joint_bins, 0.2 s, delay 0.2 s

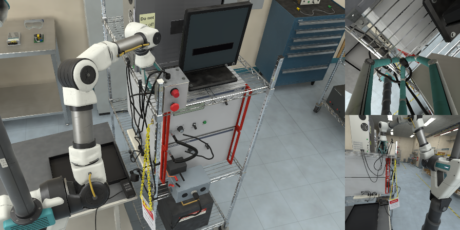R joints 154 1 120 84 13 72 -76, 440 -574 678, -4 -24 -97, -95 -29 11, 20, tips 0 -16 198, 15 8 199, -13 9 198. Torso joints 547. Base. Camera -675 -146 1608, 67 -32 -67, -38 -92 6

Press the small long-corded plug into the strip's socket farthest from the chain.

127 114 127 134 136 133 130 7 128 125 129 131 130 130 125 129 130 128 128 128 128
